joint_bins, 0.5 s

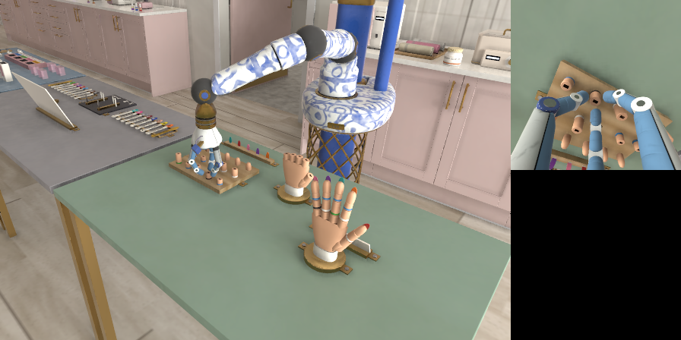R joints 2 75 -55 69 61 65 51, 564 -289 45, -1 0 -100, -36 -93 0, 25, tips 0 -21 147, 18 10 146, -18 10 146. Torso joints 591. Base. Camera 1475 207 622, -82 -31 -49, -36 93 2

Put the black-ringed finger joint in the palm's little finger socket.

129 131 129 128 130 125 128 45 128 130 128 127 128 128 129 128 128 128 128 128 128
